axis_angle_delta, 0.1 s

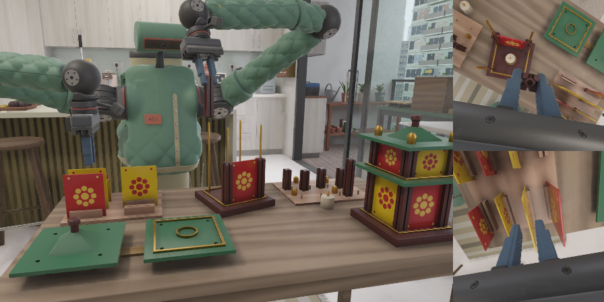R 609 -232 908, 0 1 -100, 100 -6 0, 20. L 596 90 1110, 44 11 -89, 24 -97 0, 21. Camera 1490 -108 1115, -94 26 -22, 27 96 1

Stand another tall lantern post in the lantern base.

right position: 0.0 0.0 -1.1
left position: 0.0 0.0 -1.1; gripper: 0.0
